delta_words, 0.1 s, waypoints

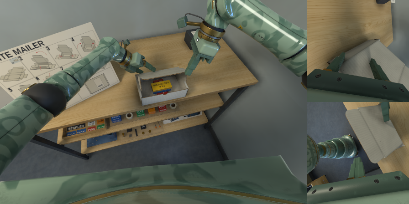R 124 351 336, -26 95 -18, 5 20 98, 0. L -33 497 479, 65 74 17, 74 -58 -34, 75. Base. Camera 1409, 0 86 51, 100 0 0

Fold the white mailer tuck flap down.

R left 84 up 1 near 7 tipnear 11 ccw 13 tipleft 4 L right 0 tipleft 1 B500500501
